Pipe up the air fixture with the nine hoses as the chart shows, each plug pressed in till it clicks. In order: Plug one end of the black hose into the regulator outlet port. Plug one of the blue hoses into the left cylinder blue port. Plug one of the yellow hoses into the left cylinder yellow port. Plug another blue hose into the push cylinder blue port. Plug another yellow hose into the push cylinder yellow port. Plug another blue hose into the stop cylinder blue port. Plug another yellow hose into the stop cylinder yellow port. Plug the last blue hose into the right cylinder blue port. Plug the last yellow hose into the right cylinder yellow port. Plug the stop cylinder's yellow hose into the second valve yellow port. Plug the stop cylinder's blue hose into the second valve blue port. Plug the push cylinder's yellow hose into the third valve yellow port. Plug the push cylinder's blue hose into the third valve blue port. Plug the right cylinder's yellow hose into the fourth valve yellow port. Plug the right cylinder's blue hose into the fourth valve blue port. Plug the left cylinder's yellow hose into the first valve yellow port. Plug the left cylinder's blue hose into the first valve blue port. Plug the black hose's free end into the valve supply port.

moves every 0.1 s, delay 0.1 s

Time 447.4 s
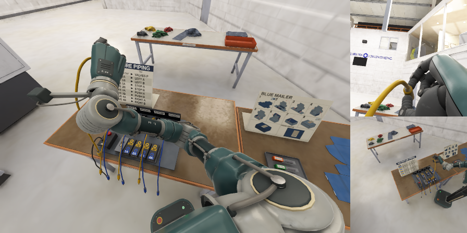C551 R444541341461534586528416546002t518535606i519559608m506543568r490540561l480536557e510605308 E477550

B454532449
B461527456
B471520466
B483512479
B496502490
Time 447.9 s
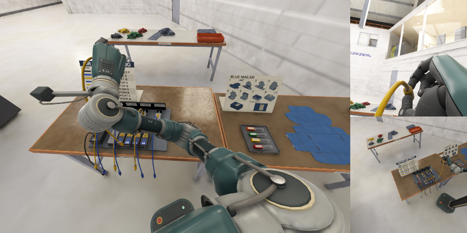C550 R444540343461534586528416546002t518535606i519559608m506543568r490540561l480536557e511605312 E477550

B506489486
B512476471
B515465453
B517457442
B517455439
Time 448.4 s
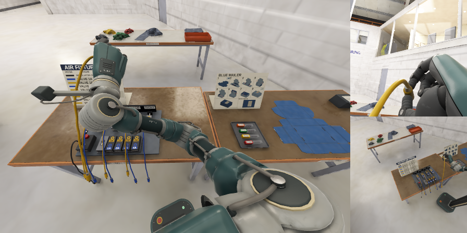C551 R444541343461534586528416546002t518535606i519559608m506543568r490540561l480536557e513605310 E477550

B516458443
B513467454
B508479471
B502493489
hold
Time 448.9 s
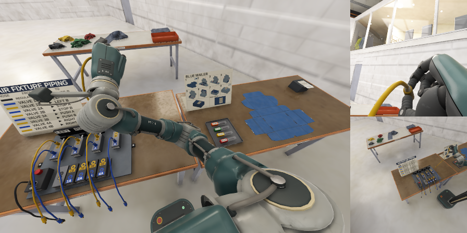C551 R443541342461534585528416546002t518535606i519559608m506543568r490540561l480536557e509605308 E477550

hold
hold
hold
hold
hold
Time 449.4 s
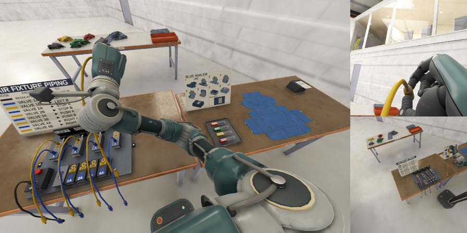C551 R444541343461534586528416546002t518535606i519559608m506543568r490540561l480536557e512605310 E477550

hold
hold
hold
hold
hold
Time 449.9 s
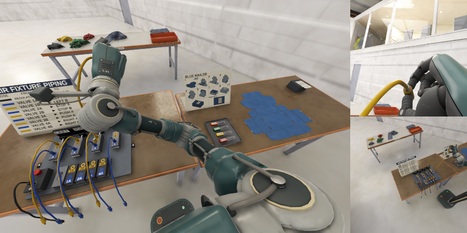C551 R444541342461534586528416546002t518535606i519559608m506543568r490540561l480536557e511605310 E477550

hold
hold
hold
hold
hold
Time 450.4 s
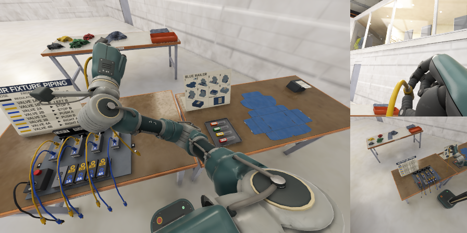C551 R444541342461534586528416546002t518535606i519559608m506543568r490540561l480536557e511605310 E477550

hold
hold
hold
hold
hold
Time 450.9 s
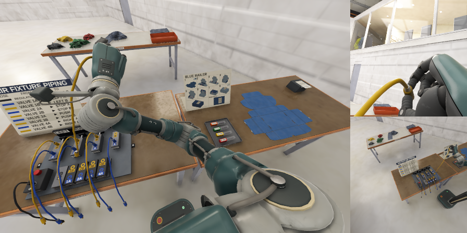C551 R444541342461534586528416546002t518535606i519559608m506543568r490540561l480536557e511605310 E477550

hold
hold
hold
hold
hold
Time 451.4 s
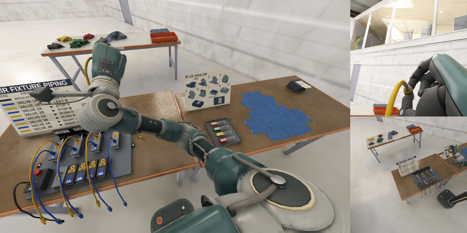C551 R444541342461534586528416546002t518535606i519559608m506543568r490540561l480536557e511605310 E477550

hold
hold
hold
hold
hold
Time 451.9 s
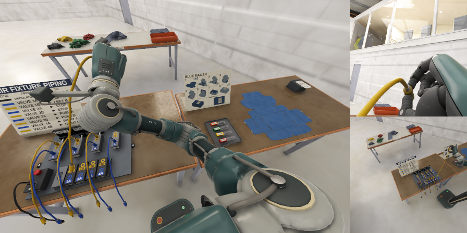C551 R444541342461534586528416546002t518535606i519559608m506543568r490540561l480536557e511605310 E477550

hold
hold
hold
hold
hold
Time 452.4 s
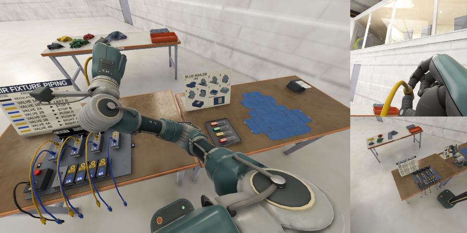C551 R444541342461534586528416546002t518535606i519559608m506543568r490540561l480536557e511605310 E477550

hold
hold
hold
hold
hold
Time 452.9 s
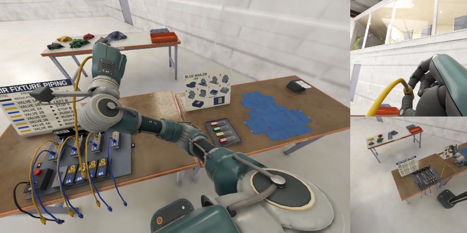C551 R444541342461534586528416546002t518535606i519559608m506543568r490540561l480536557e511605310 E477550

hold
hold
hold
hold
hold
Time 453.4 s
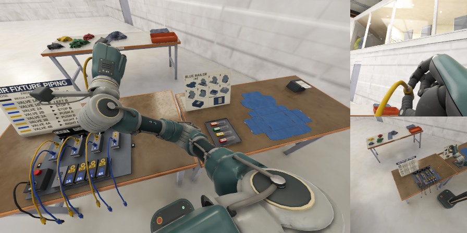C551 R444541342461534586528416546002t518535606i519559608m506543568r490540561l480536557e511605310 E477550

hold
hold
hold
hold
hold
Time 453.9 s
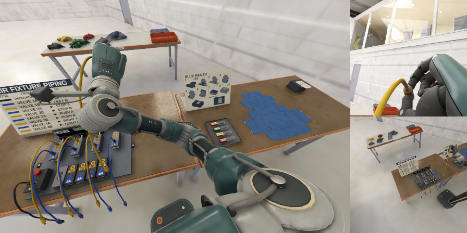C551 R444541342461534586528416546002t518535606i519559608m506543568r490540561l480536557e511605310 E477550

hold
hold
hold
R494504494500498500500
R487510489499495500500
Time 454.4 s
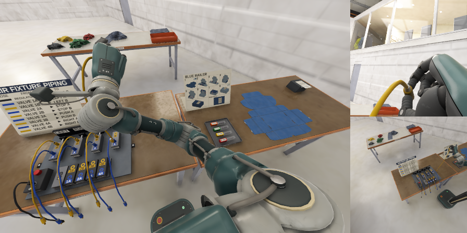C551 R444541342461534586528416546002t518535606i519559608m506543568r490540561l480536557e511605310 E477550

R480515484499492500500
R475518480499490500500
R471522478499489500500e500510491
R469524476499487501500e501510491
R468525475499487501500e501510490
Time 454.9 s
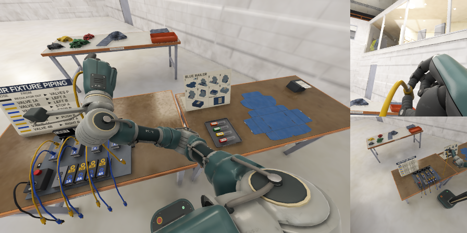C551 R433549334449535578521417551002t518535606i519559608m506543568r490540561l480536557e510610305 E477550

R468525475498487500500e500509489
R468525475498487500500e500508490
R468525475499487500500e500508491
R468525476499487500500e499507492
R469525476498487500500e499506493
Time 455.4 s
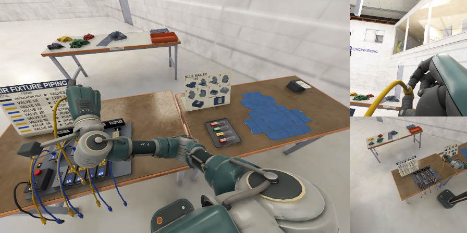C551 R415563321432536563509418556002t518535606i519559608m506543568r490540561l480536557e510615300 E477550

R470527476498487500500e499506493
R472529477497488500500e500507492
R478535481496491500500e503508490
R485541485494493499500e507510489
R493545490493496498500e510512488
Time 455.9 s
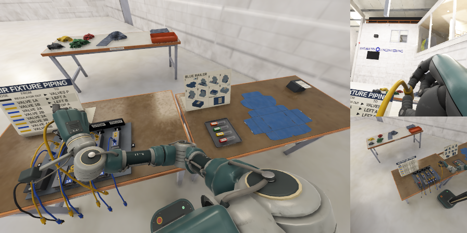C551 R399579309420539546496421561002t518535606i519559608m506543568r490540561l480536557e510618295 E477550

R499546494492498498500e512513487
R501547496491499498500e512512487
R502546497490500498500e511511488
R503546503489500497500e512509491
R505543510487499496500e513505496
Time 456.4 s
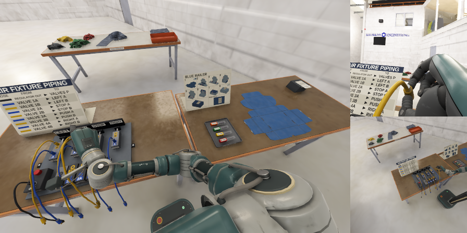C551 R398604305420548536491431572001t518535606i519559608m506543568r490540561l480536557e516625288 E477550

R507535519485499496500e513501503
R508528525484499496500e512497510
R509523528484499495500
R510520529484498495500
R510520530484498495500
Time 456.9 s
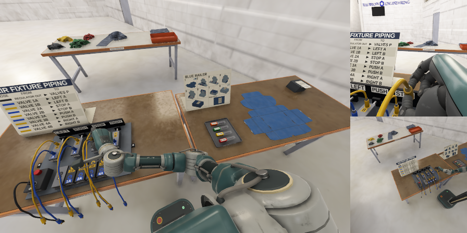C551 R401623315424562519485454588001t518535606i519559608m506543568r490540561l480536557e523625290 E477550

R511522531484499495500
R513525532484499496500e512487521
R514528532485498496500
R515527530488498497500
R514525525491499497500
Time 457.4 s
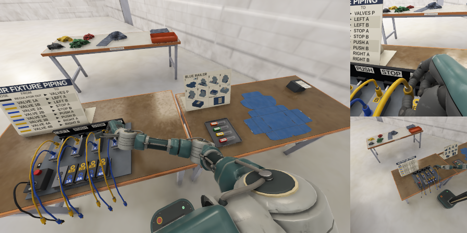C551 R407637332429570497479483596001t518535606i519559608m506543568r490540561l480536557e529619300 E477550

R513522519492499498500
R510518516493499498500
R508515512495499498500
R506511509497499499500
R503507505
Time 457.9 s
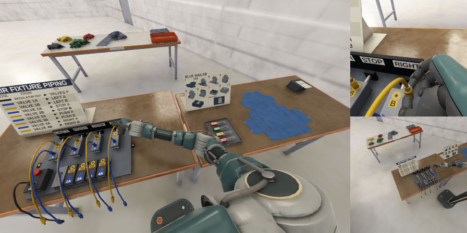C551 R413648342432572485477498597001t518535606i519559608m506543568r490540561l480536557e533615305 E477550

R502504502499500499500
hold
R500500500
hold
hold
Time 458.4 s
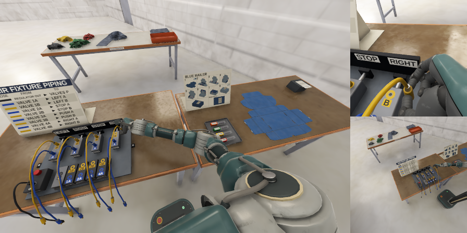C551 R414651344433572484476500597002t518535606i519559608m506543568r490540561l480536557e533615306 E477550

hold
hold
hold
hold
R485503498e485497501
R470506497499500500500e469497500
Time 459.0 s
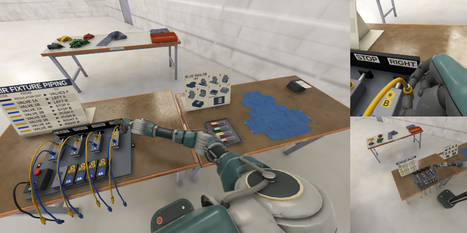C551 R414651345433572484476500597002t518535606i519559608m506543568r490540561l480536557e533615306 E477550

R466507497e465497498
R473508498
R485504499
hold
hold
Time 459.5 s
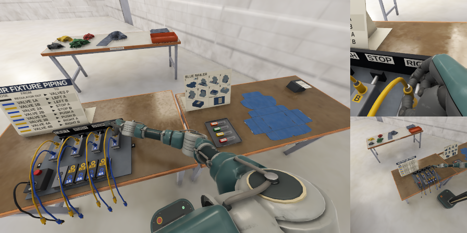C551 R401654344433572483476501597002t518535606i519559608m506543568r490540561l480536557e520613304 E477550

hold
hold
R499500498
hold
hold
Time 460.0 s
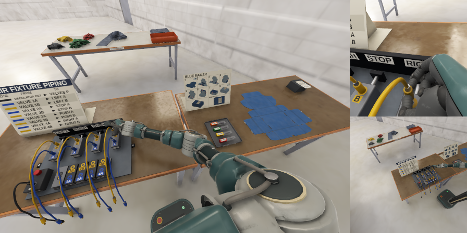C551 R401654344433572483476501597002t518535606i519559608m506543568r490540561l480536557e520614304 E477550

hold
R500503498
R500506498501500500500
R499507498
R499506498
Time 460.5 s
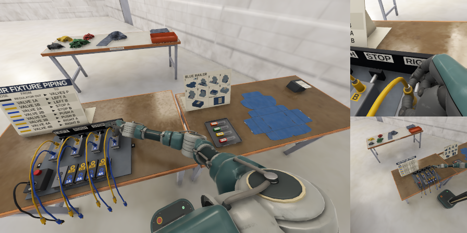C551 R401656344433572484476500597002t518535606i519559608m506543568r490540561l480536557e519614304 E477550

R499506498
R500507498
hold
R501506498
R501507498
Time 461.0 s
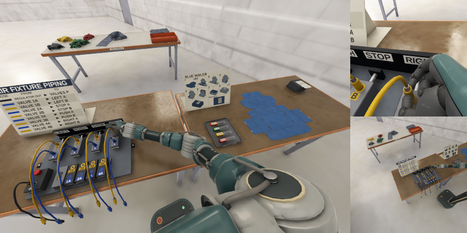C551 R401657344433572484476499597002t518535606i519559608m506543568r490540561l480536557e518615303 E477550

R500505498
R500505498
R500506498
hold
R501507498
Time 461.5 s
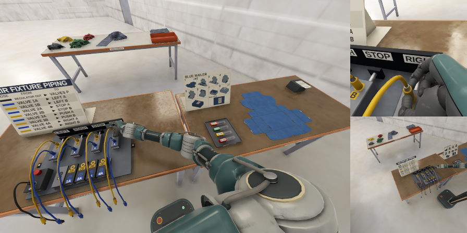C551 R401658344432572484476499597002t518535606i519559608m506543568r490540561l480536557e518615303 E477550

hold
hold
R501508498
R501511497500500500500
R501513497501500501500
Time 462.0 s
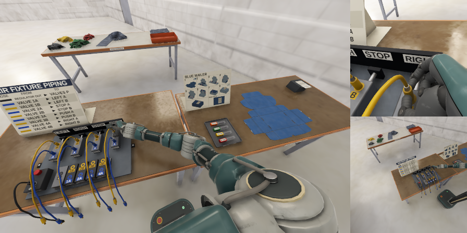C551 R401658345432572484476499597002t519534606i519559608m506543568r490540561l480536557e518615303 E477550

R502516497
R502517497
R501518497
R501515497
R501517497
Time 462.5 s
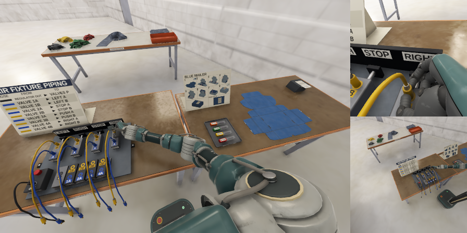C551 R400660345431570485475497597002t521534606i519559608m506543568r490540561l480536557e517616302 E477550

R501519497
R501520497
R501520497
hold
hold
